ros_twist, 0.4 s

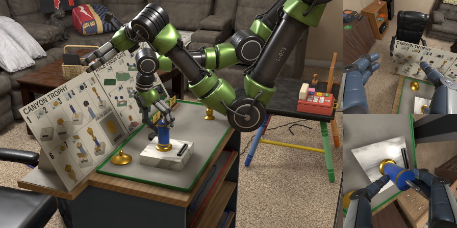R 544 90 929, -51 8 -85, -84 13 52, 43, tips 0 -31 145, 12 29 147, -12 29 147. L 648 320 1228, 81 14 -57, 17 -98 0, 87, tips 0 53 146, 12 -51 147, -12 -52 147. Base. Camera -16 1388 1614, 34 -84 -41, -93 -37 -1

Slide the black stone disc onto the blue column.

right_twist: {linear: {x: -0.006, y: -0.008, z: 0.000}, angular: {x: 0.00, y: -0.01, z: -2.04}}
right_gripper: {position: 0.023}
right_thumb: {thumb_x: 0.000, thumb_y: 0.066, thumb_z: -0.026}
right_index: {index_x: 0.000, index_y: -0.050, index_z: -0.015}
right_middle: {middle_x: 0.000, middle_y: -0.050, middle_z: -0.016}
left_twist: {linear: {x: 0.000, y: 0.000, z: 0.000}, angular: {x: 0.00, y: 0.00, z: 0.00}}
left_gripper: {position: 0.087}
left_thumb: {thumb_x: 0.000, thumb_y: 0.000, thumb_z: 0.000}
left_index: {index_x: 0.000, index_y: 0.000, index_z: 0.000}
left_middle: {middle_x: 0.000, middle_y: 0.000, middle_z: 0.000}
cmd_vel: {linear: {x: 0.000, y: 0.000}, angular: {z: 0.000}}
